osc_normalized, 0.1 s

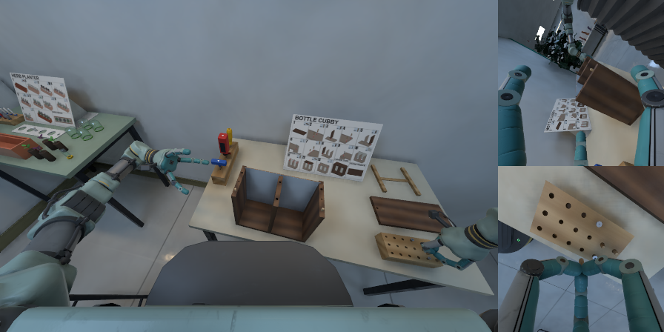R 253 -622 110, 0 0 -100, -18 -98 0, 2, tips 0 -8 132, 8 5 132, -8 5 132. L 478 195 282, -33 -94 0, -81 29 -50, 142, tips 0 82 146, 71 -41 146, -71 -41 147. Base. Head 0 49. Camera 103 -1 729, 66 0 -75, 0 -100 0

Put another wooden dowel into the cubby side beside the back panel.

[0.015, 0.038, 0.086, -0.001, -0.001, -0.038, 0.72, 0.000, 0.000, 0.000, 0.000, 0.000, 0.000, 0.000, 0.000, 0.000, 0.000, 0.000, 0.000, 0.000, 0.000, 0.000, -1.00, 0.000, 0.000, 0.000, 0.000, 0.000, 0.000, 0.000, 0.000, 0.000, 0.000, 0.000, 0.000, 0.000, 0.000]
